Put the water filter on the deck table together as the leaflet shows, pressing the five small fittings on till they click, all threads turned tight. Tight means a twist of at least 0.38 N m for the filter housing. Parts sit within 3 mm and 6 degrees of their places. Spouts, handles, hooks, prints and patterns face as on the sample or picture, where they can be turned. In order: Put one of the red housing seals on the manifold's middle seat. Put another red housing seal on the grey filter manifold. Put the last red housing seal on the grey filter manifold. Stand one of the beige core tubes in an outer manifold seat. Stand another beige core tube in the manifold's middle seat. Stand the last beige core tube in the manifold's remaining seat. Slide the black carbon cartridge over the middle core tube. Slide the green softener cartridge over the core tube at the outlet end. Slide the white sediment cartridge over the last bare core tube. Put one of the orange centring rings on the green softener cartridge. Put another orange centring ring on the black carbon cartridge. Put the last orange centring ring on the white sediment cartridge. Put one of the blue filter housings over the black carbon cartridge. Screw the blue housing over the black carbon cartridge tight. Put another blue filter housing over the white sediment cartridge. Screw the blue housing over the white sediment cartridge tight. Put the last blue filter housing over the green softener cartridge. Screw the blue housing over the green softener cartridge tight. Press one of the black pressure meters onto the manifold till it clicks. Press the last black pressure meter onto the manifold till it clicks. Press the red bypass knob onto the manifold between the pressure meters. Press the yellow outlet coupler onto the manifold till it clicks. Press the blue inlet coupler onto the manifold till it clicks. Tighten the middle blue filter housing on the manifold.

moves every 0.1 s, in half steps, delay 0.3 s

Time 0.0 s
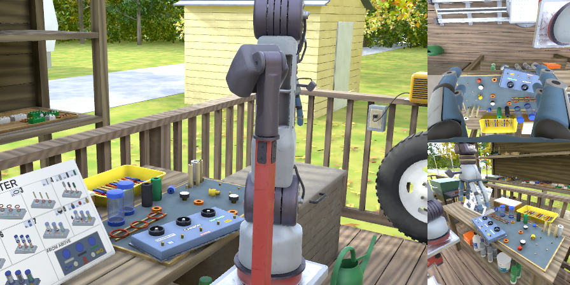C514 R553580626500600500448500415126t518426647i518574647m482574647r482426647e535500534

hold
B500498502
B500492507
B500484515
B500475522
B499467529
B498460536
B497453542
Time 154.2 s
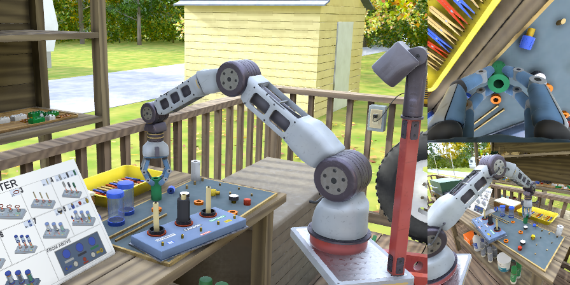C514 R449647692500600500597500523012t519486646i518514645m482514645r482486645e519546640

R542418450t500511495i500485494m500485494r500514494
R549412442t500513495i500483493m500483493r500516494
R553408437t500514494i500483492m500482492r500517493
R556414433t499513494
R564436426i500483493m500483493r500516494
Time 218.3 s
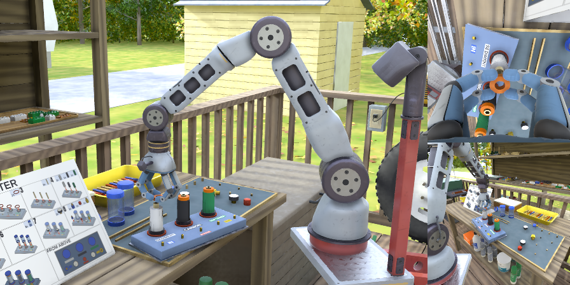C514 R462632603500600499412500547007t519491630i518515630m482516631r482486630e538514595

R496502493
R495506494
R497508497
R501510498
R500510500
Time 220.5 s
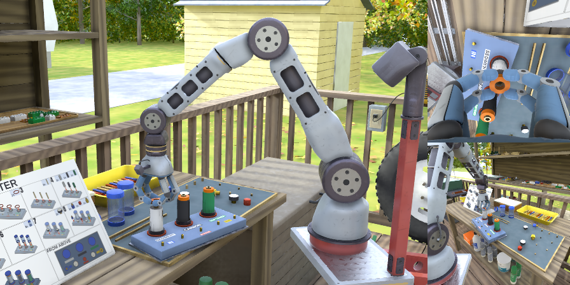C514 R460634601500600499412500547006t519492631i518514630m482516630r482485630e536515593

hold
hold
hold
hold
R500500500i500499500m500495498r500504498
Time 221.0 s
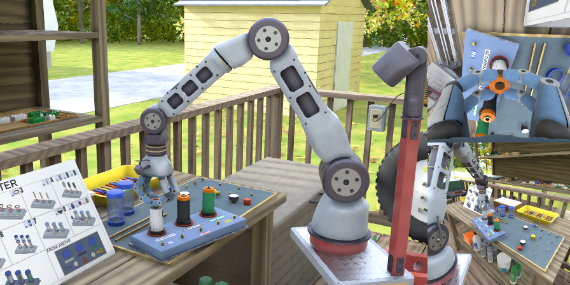C514 R460634601500600499412500547006t519492630i518514630m482516631r482485630e536515594

R500498500
R500496500
hold
R500500500
R500504500
R500508500
R500508500
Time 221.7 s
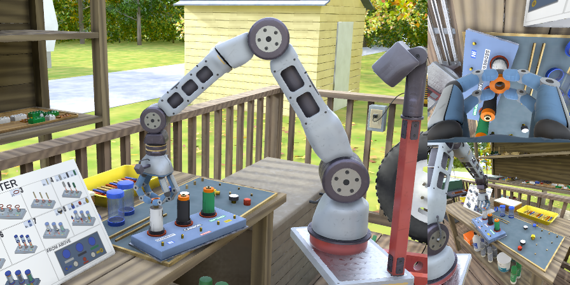C514 R460634601500600499412500547007t519492630i518514630m482516631r482485630e536514593

R500500500i500498499m500494497
Rr500505497
hold
hold
hold
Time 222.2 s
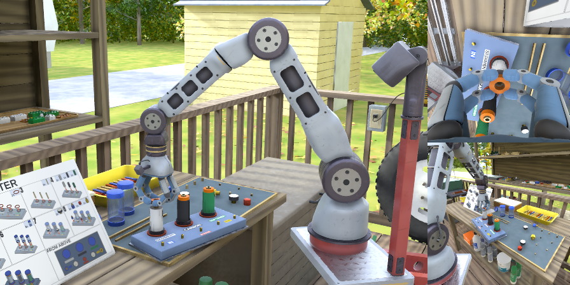C514 R460634601500600499412500547006t519492630i518514630m482516631r482485630e536515594

hold
R502492501i500499500m500495497r500504498
R503486503
R507488511
R509496517
R512498522
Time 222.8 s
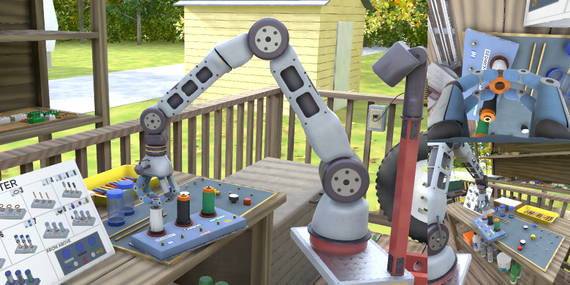C514 R460634601500600499412500547006t519492630i518514629m482516631r482485629e536514594

R511500520
hold
hold
R500500500
hold
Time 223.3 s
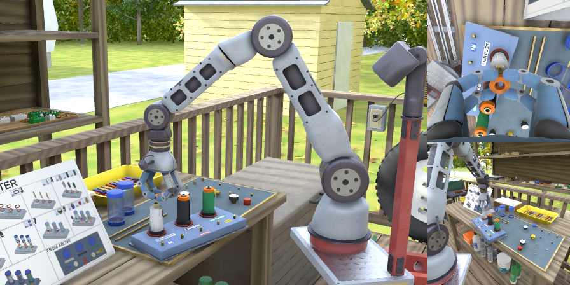C514 R462632605500600499412500548006t519492630i518514630m482516631r482485629e538513595

hold
R498500499
R497500495
R496502493
R495502490502500501500
R493502489
R495500490
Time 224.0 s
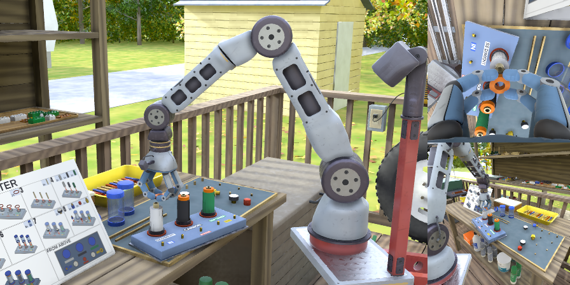C514 R462632605500600499412500548006t519492630i518514630m482516631r482485629e538513595

R495502490
R495502490
R494502492502500499500
R494502492
R495506494
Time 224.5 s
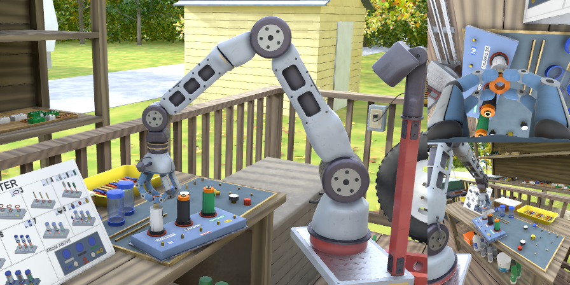C514 R461633602500600500412500547006t519492630i518514630m482516631r482485629e537514594

R499510498
R500510500
R500510500
R500500500i500498500m500494497r500505498
hold
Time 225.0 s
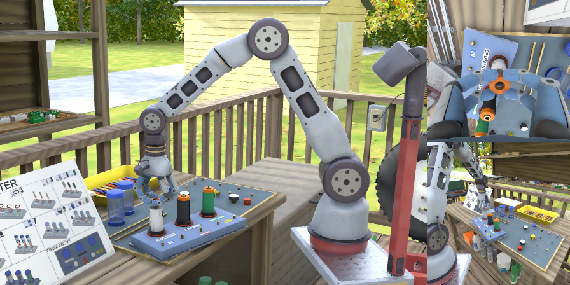C514 R460634601500600501412500548006t519492630i518514630m482516631r482485629e535515593

hold
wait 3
Ri500499500m500495498r500504499
R500498500
R500496500r500504498
hold
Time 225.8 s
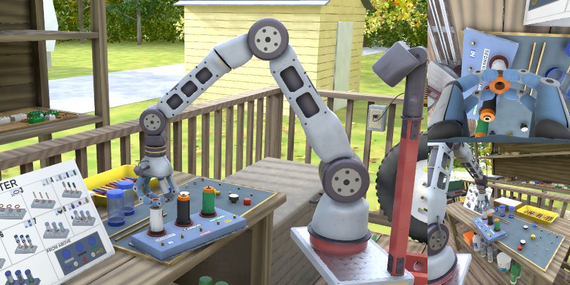C514 R460635601500600501412500547006t519492630i518514630m482516630r482485629e535515593

hold
R500502500
R500506500
R500508500
R500508500
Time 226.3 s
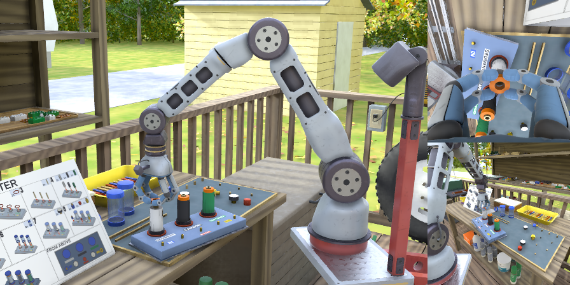C514 R460634601500600501412500547007t519492630i518514630m482516631r482485630e535515593

R500500500i500498500m500494497r500505498
hold
hold
hold
hold
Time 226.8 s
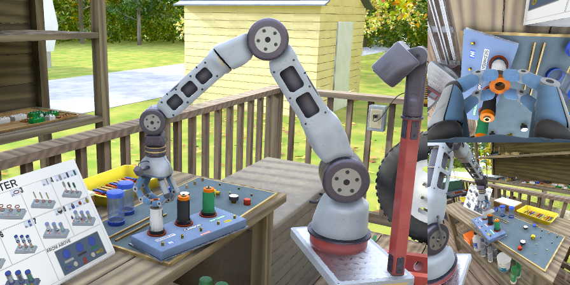C514 R460635601500600501412500547006t519492630i518514630m482516631r482485630e535515593

hold
R500498500m500495497r500504498
R501496498
hold
R500498500
R499502502
R500504500
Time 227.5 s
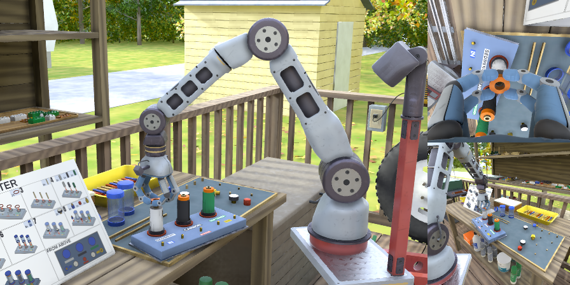C514 R460634601500600501412500547006t519492630i518514630m482516631r482485630e535515593

R500508500
R500508500
R500508500
hold
hold
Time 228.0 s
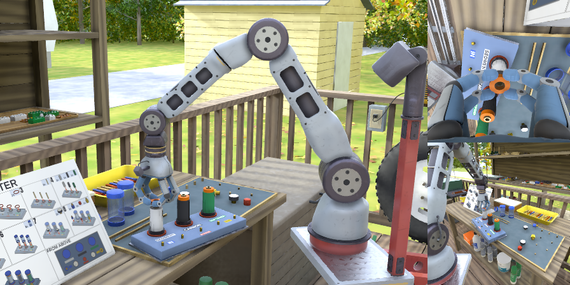C514 R460635601500600501412500547006t519492630i518514630m482516631r482485630e535515593

hold
R502506501
R502512501
R501512502
R499508502
R500506500
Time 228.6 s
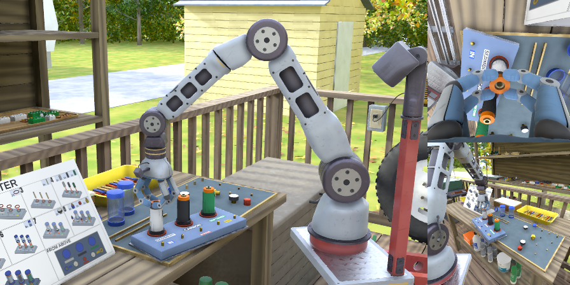C514 R460636601500600501412500547006t519492630i518514630m482516631r482485630e534515593

R500504500i500498499m500494498r500505498
Ri500497499
Rt500503498m500493497r500506497
hold
Rt500501499i500499499m500496498r500503498
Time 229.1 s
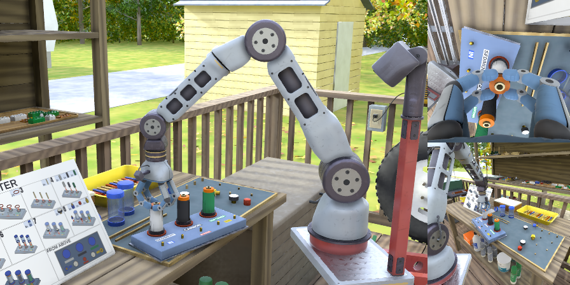C514 R460638601500600501412500547006t519492630i518514630m482516630r482485630e534516593

Rt500499500i500500501m500500501r500501500
R500500500i500501500m500501500r500499500
Rt500499500
Rt500499500i500502500m500502500r500498500
Rt500498500i500502500m500502500r500498500
Rt500494500i500506500m500506500r500495500
Rt500488502i500509501m500508501r500494501
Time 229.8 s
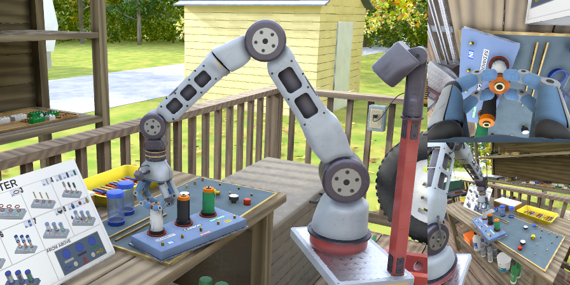C514 R460638601500600501412500547008t519491631i518514629m482516630r482484630e534516593

Rt499487501r500496501
Rt499489500i500503501m500502501r500499501
Rt500497499i500499500m500498500r500501500
R500492500t500502499i500497500m500497500
R500480500t500504500m500497500
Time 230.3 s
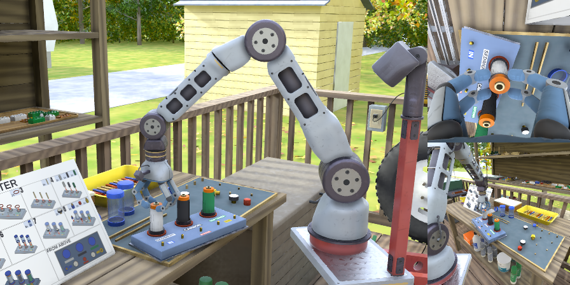C514 R460638601500600501412500548029t518478631i518523630m482524631r482479630e534516593

R500472500
R500476500
R500484500
hold
hold
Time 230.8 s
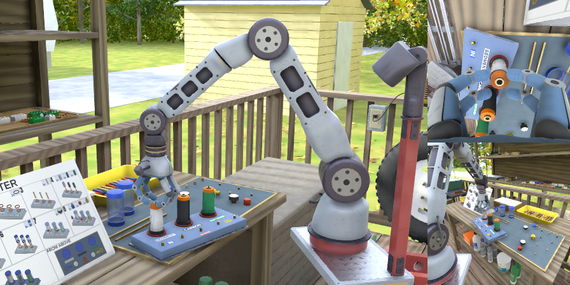C514 R460634601500600501412500547025t518479631i518520630m482521631r482480630e535515593

hold
Rt500498502i500502502m500502502r500498502
Rt500488510i500513511m500513511r500487511
Rt500468517i500533517m500532517r500468517
Rt500456514i500542514m500541514r500459514
Rt500460505i500537506m500537506r500463506
Rt500475499i500525499m500526499r500474499
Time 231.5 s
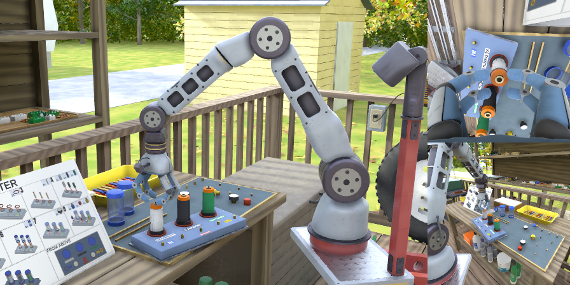C514 R460632601500600501412500547031t518477634i518523634m482524634r482476634e536514593

hold
Ri500506499r500494499
hold
Rt500501500i500499500m500500499r500501500
R492496506t500508500i500494500m500496500r500505500
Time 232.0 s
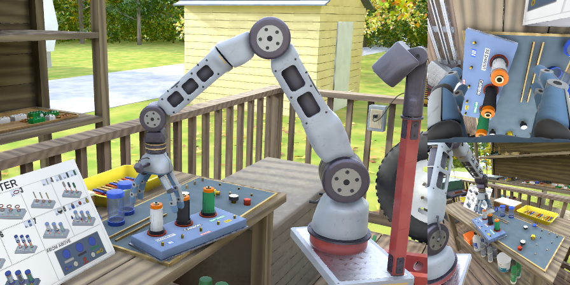C514 R460632601500600501412500547126t518426647i518572647m482572647r482428647e536514593

R483488516t500511500i500491500m500493500r500508500
R471482527t500512500i500490500m500491500r500510500
R460478536t500509500i500490500m500490500r500510500
R451478546500498500500t500507500i500490500m500489500r500511500
R444478552t500505500i500489500m500489500r500511500
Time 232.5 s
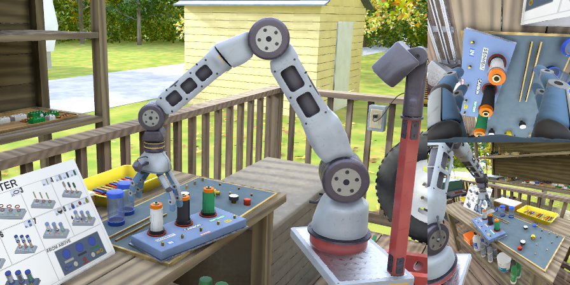C514 R458631602501600501412500547120t518433647i518568647m482570647r482431647e536515594

R441482555t500505500i500488500m500489500r500511500
R436488558499498502500t500505500i500488500m500489500r500511500
R436496560t500506500i500488500m500488500r500512500
R434504559t500507500i500495500m500488500r500511500
R439508557500500500500t500508500i500495500m500495500r500505500
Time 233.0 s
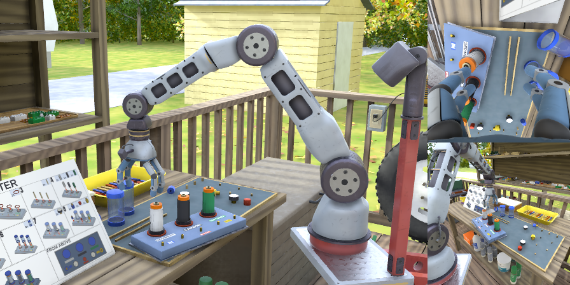C514 R445626614501600501412500547092t518444647i518552647m482554647r482447647e528520599

R446510548500498500500t500509500i500496500m500495500r500504500
R457510539t500509500
R466508529t501500500i500494500m500493500r500507500
R477504522t501500500i500499500m500499500r500501500
R485504514499500502500t500501500
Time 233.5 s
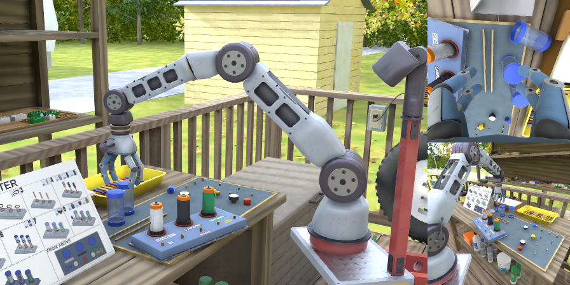C514 R429626630500600500411500545070t518455647i518541647m482541647r482459647e515532607

R491504510t500504500
hold
R498500501
hold
hold
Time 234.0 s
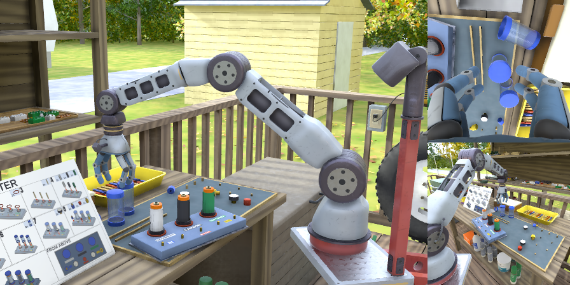C514 R423628635500600500411500545063t519460647i518538647m482538647r482462647e511538610

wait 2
R502514501
R502530501
R501540502
R502540501t500502500i500498500m500498500r500502500
R502534501t500505500i500495500m500495500r500505500
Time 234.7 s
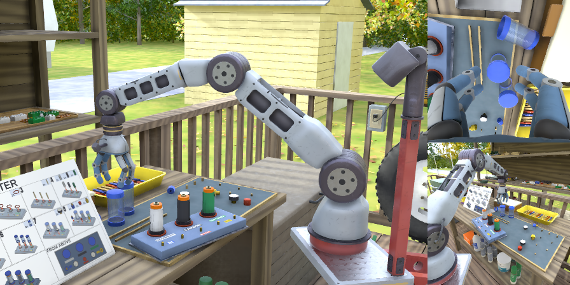C514 R423629635500600500411500545061t519461647i518538647m482538647r482462647e510539610

R500524500
R500512500t500505500i500495500m500495500r500505500
R500504500t500505500i500495500m500495500r500505500
Rt500506500i500495500m500495500r500505500
Rt500506500i500495500m500495500r500505500
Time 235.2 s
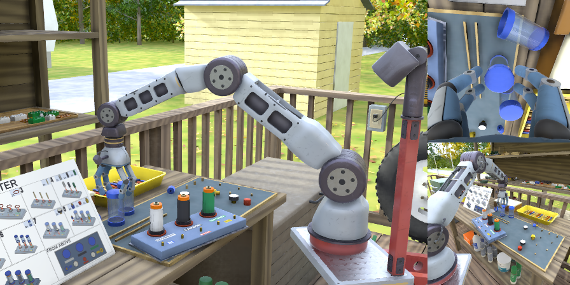C514 R423638635500600500411500545054t519465647i518535647m482535647r482465647e509541611

Rt500506500i500495500m500495500r500505500
Rt500503500i500495500m500495500r500505500
Ri500499500m500498500r500502500
Rt500510497i500486496m500486496r500513496
Rt500519493i500474491m500474491r500526491
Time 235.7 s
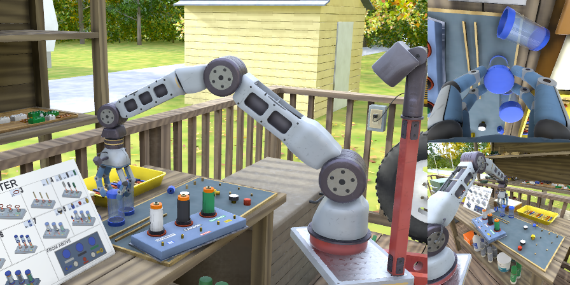C514 R423639635500600500411500545041t519473647i518529647m482529647r482472647e509541611

Rt500525490i500466486m500466486r500533486
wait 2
R502480499500494500500t499522491
R507458498501484498500
R516446496500466500500
R523450492500448500500
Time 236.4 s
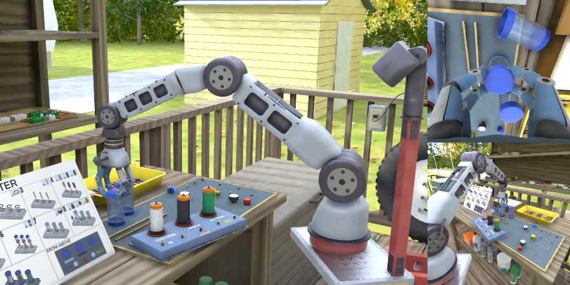C514 R423639635500600500411500545036t520475646i518527646m482527646r482474646e508541611

R531450493500434500500
R535452490501428498500
R536450490500426500500
R535452490500424500500
R536452492501424498500
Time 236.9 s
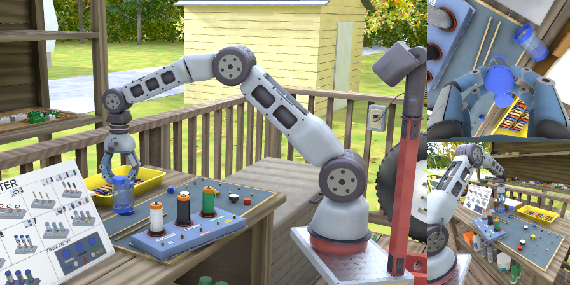C514 R429625634500600500400500503036t519475646i518527646m482527646r482475646e515534609

R535452490501424498500
R535452490498424499500
R538456491498424499500
R543468488501424498500
R550478486500424500500
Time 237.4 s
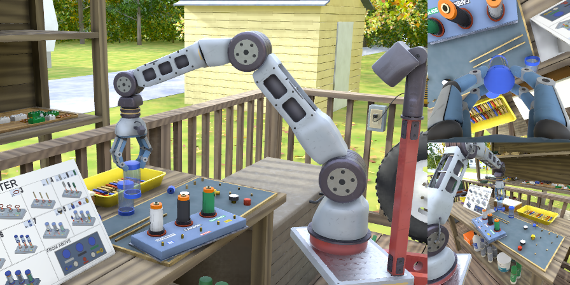C514 R437614632500600500417500444036t519475646i518527646m482527646r482475646e525524606

R553488485500424500500
R557492486500426500500
R557494484501426498500
R559494485501424498500
R557494484500424500500
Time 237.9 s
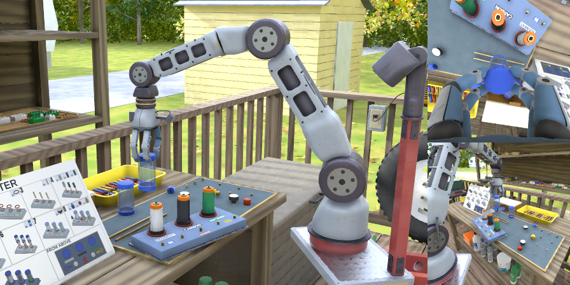C514 R451606628500600500479500402036t519475646i518527646m482527646r482475646e537515603

R557494484498424499500
R557492484498424499500
R555494483500426500500
R553496485500432500500
R545498489501440498500
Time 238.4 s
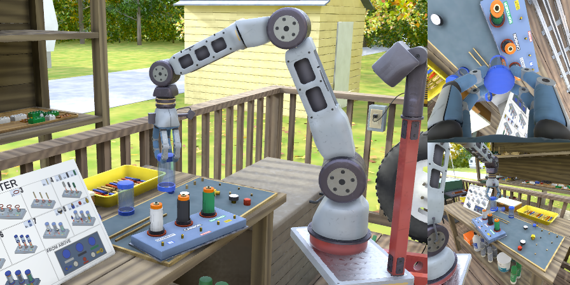C514 R466605623501600499547499412036t519475646i518527646m482527646r482475646e550508600

R531502493501458498500
R518506495500476500500
R507508498498490499500
R502504499
hold
